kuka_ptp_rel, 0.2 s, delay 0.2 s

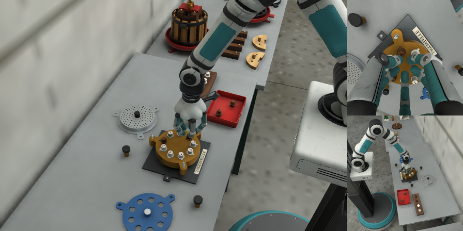R joints -7 33 120 1 27 -81, 504 57 118, 0 1 -100, 5 100 1, 23, tips 0 -20 147, 19 -6 147, 11 16 147, -12 16 147, -19 -6 146. Torso joints 833. Base. Camera 230 870 1010, 27 -67 -69, -92 -39 2

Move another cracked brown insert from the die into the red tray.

PTP_REL {A1 0.30, A2 2.14, A3 -0.58, A4 0.55, A5 -1.48, A6 -0.34}
GRIP(19.6)
SET_thumb({thumb_x 0.0, thumb_y 2.9, thumb_z 0.0})
SET_index({index_x -3.4, index_y 1.0, index_z -0.2})
SET_middle({middle_x -2.0, middle_y -2.3, middle_z -0.8})
SET_ring({ring_x 2.4, ring_y -2.7, ring_z -0.2})
SET_little({little_x 2.4, little_y 0.5, little_z -0.6})
